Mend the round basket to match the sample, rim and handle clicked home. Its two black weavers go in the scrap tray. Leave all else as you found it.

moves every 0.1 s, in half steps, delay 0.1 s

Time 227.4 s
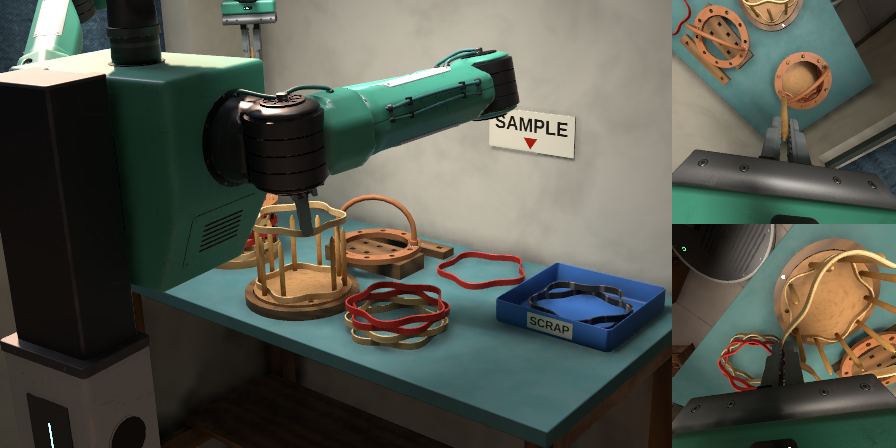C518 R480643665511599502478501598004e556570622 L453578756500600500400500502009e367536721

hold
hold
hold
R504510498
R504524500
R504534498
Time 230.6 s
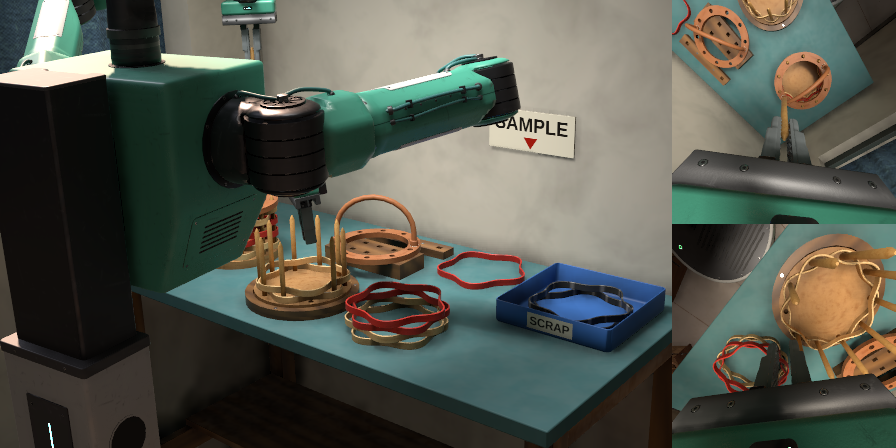C518 R482645665511599502478500597015e556572622 L453578756500600500400500502009e367536721

R574478517
R600510526
R604526526e535514449
R602534527500500500506e527514456
R597538525e524518460
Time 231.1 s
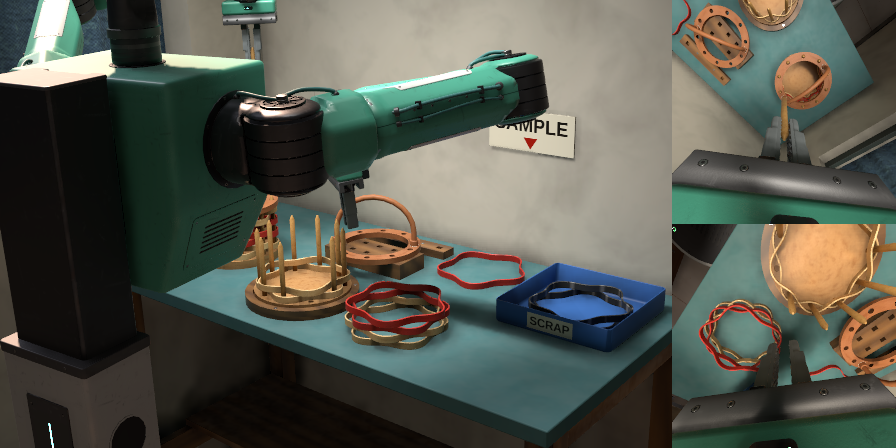C518 R507644673510599502478501598020e566570608 L453578756500600500400500502009e367536721

R595542525e520524466
R595544525e516526472
R595546525e512526478
R594546524e508524484
R595546525
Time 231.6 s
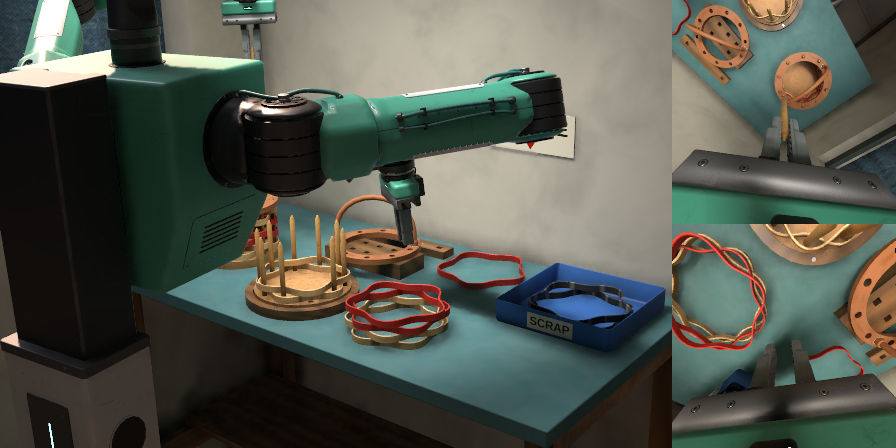C518 R530655679510599502478501598021e570575601 L453578756500600500400500502009e367536721

R593544526
R592544524
R594544524
R594546524
R593544526502502499500
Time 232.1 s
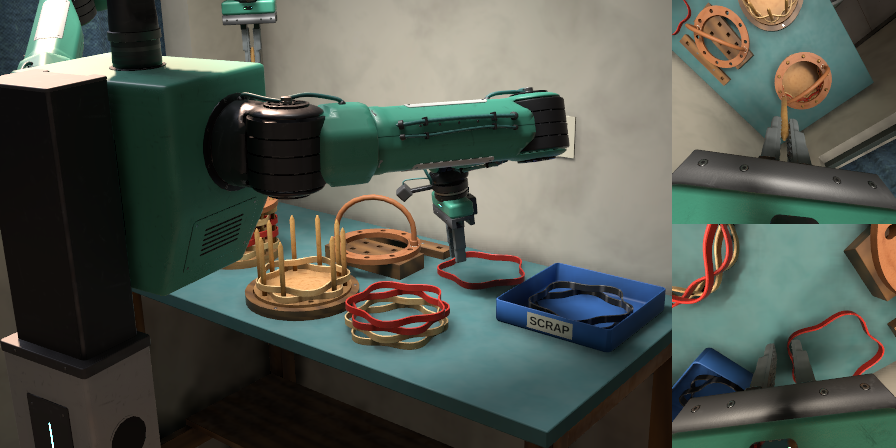C518 R556668687510599502478501598021e570582599 L453578756500600500400500502009e367537721

R584540524
R571534520502500499500
R548524512
R519508505
hold
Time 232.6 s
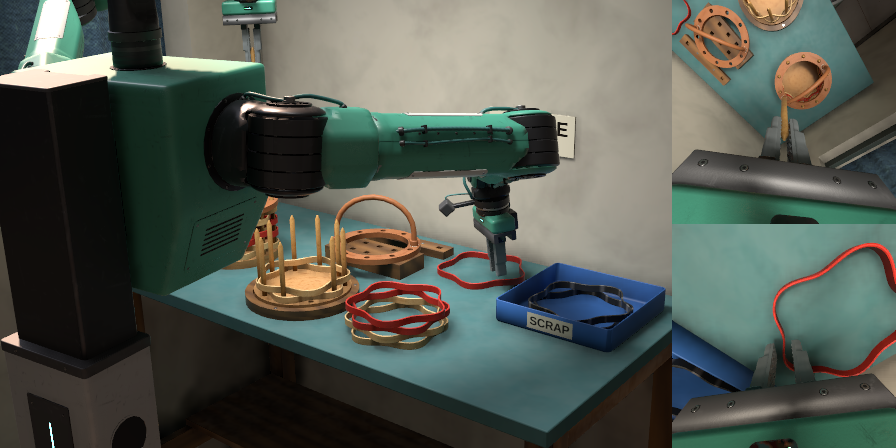C518 R575678692510599502479500598021e568589603 L453578756500600500400500502009e367537721

R497496499
hold
R497504499
R492516497500502500500
R492524497
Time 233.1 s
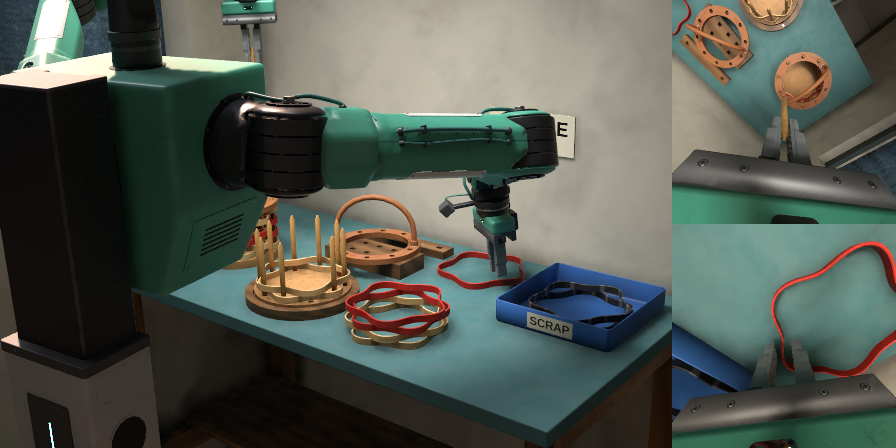C518 R574678692510599502479500598021e568590603 L453578756500600500400500502009e367537721

R495524498
R498518496
hold
hold
R499498498500500500480
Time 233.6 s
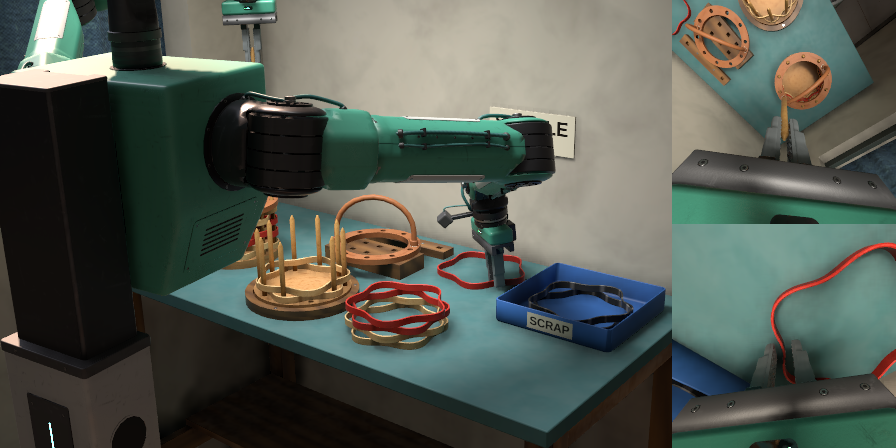C518 R574683692510599502479500598021e567593604 L453578756500600500400500502009e367537721

hold
hold
R499498498
R499492498
R499468498
R497438499
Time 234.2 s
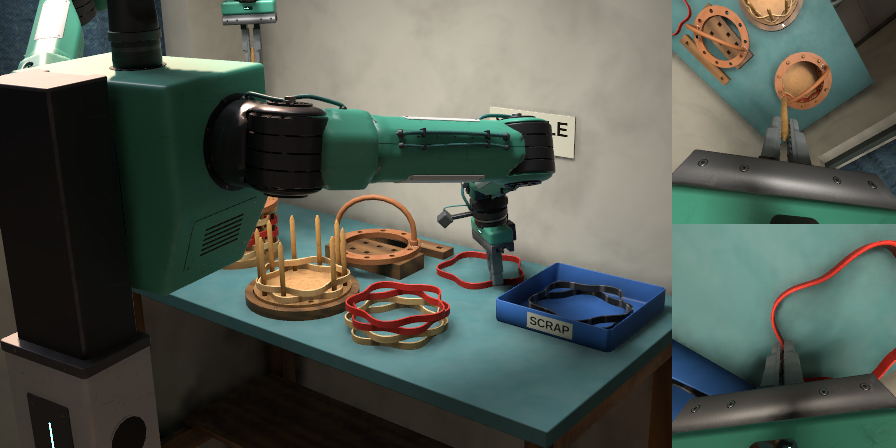C518 R573683692510599502479500598003e567593604 L453578756500600500400500502009e367537721

R488414496e510452492
R477400492
R463396489
R449400487
R440404486
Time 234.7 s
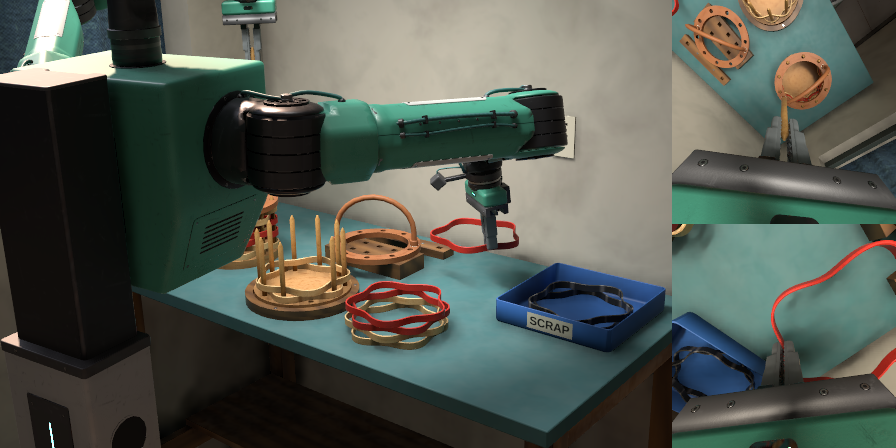C518 R568658691511599502479500598003e571577599 L453578756500600500400500502009e367536721

R432412483
R417432478
R401452476
R394472475e493480514
R392486474e491484519
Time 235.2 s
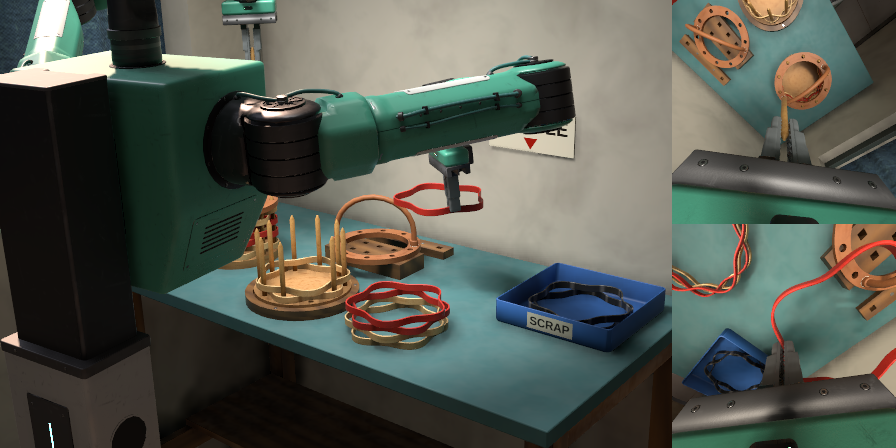C518 R549641686511599502479500598003e571569597 L453578756500600500400500502009e367536721

R389496473
R391500472
R392500474
R391502472
R389506473500498500500
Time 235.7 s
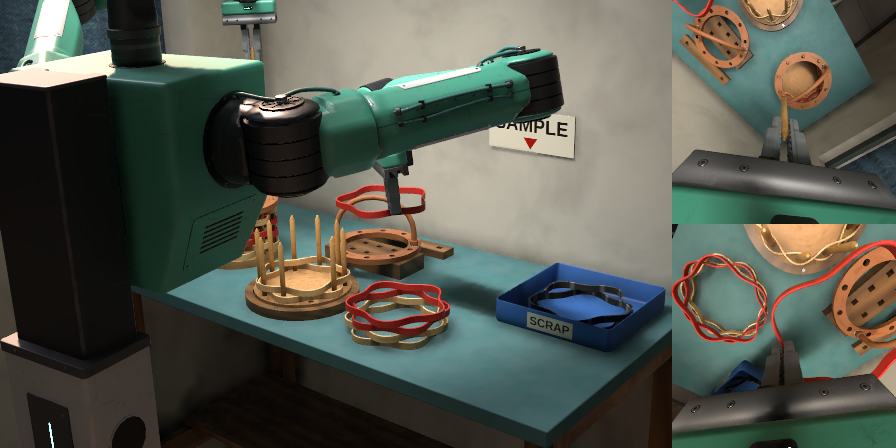C518 R516639678511599502479500598003e567567606 L453578756500600500400500502009e367536721

R391508472
R391508472e465502556
R393508473501500502500e459502558
R408508476
R427510481
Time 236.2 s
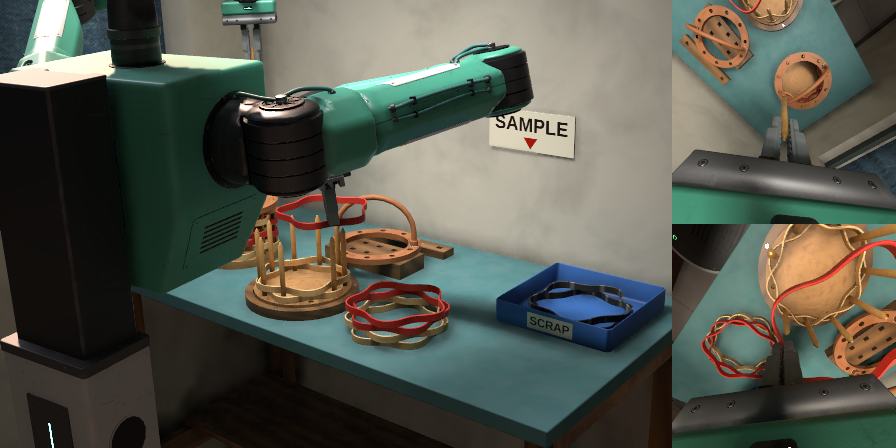C518 R490642672511599502478500598003e559567618 L453578756500600500400500502009e367536721

R460506486
R489500494
R501498497
hold
R501502497
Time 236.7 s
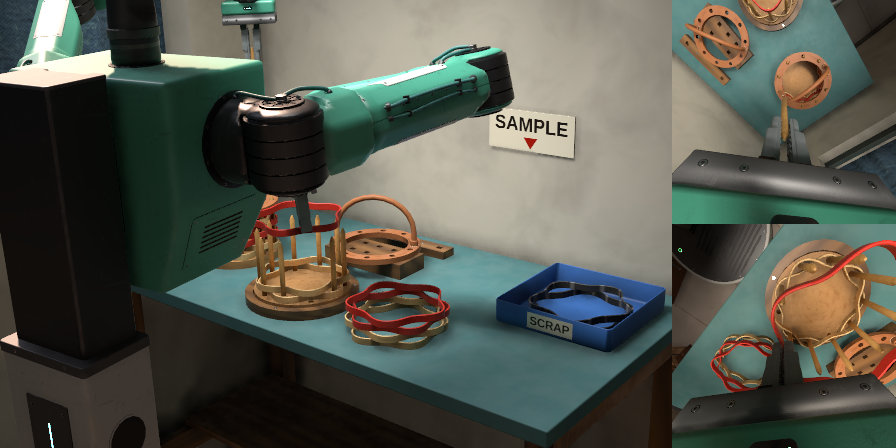C518 R480643669510599502478500598003e554569624 L453578756500600500400500502009e367536721

R500512496500502500500
R502526495
R502538495500502500500
R501546497
R501554497
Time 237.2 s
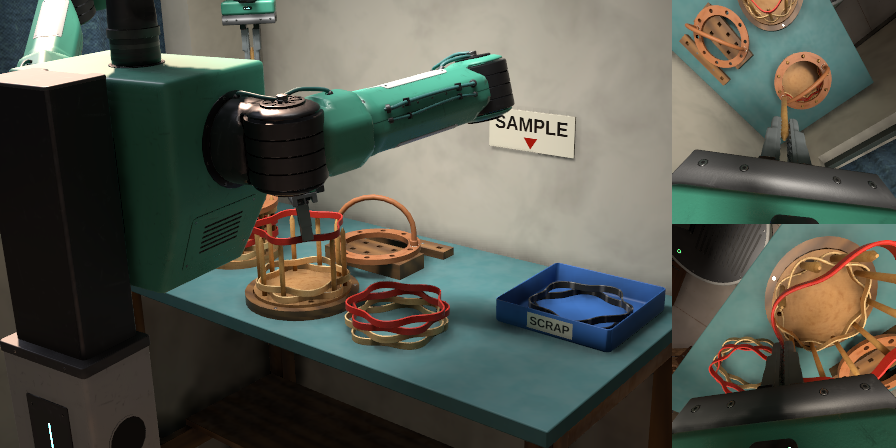C518 R480650669510599502480501598003e554574625 L453578756500600500400500502009e367536721

R501562497
R500566496
R498562496
R500548496
R501530497
